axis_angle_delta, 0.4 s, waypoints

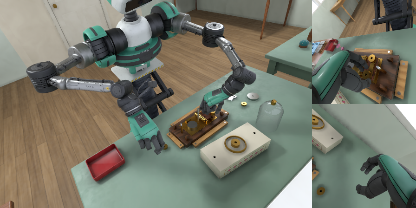R 577 -270 149, 0 -1 -100, 100 0 0, 38, tips 15 20 124, 23 74 125, 6 73 125, -10 40 66, -21 39 59. L 544 55 68, -1 -1 -100, 72 70 -1, 27, tips 14 -26 125, 24 -67 126, 6 -68 126, -10 -40 66, -21 -39 60. Base. Camera 966 -426 674, -68 35 -64, 56 81 -16

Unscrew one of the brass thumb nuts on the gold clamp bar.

right position: 0.0 0.0 0.0; thumb: 0.0 0.0 0.0; index: 0.0 0.0 0.0; middle: 0.0 0.0 0.0; ring: 0.0 0.0 0.0; little: 0.0 0.0 0.0
left position: 0.0 0.1 0.0; rotation: 0.45 -0.42 -0.79 1.1; gripper: 2.7; thumb: 0.1 0.0 0.0; middle: 0.0 0.0 0.0; ring: 0.0 0.0 -0.1; little: 0.0 0.0 0.0
base: 0.0 0.0 0.0
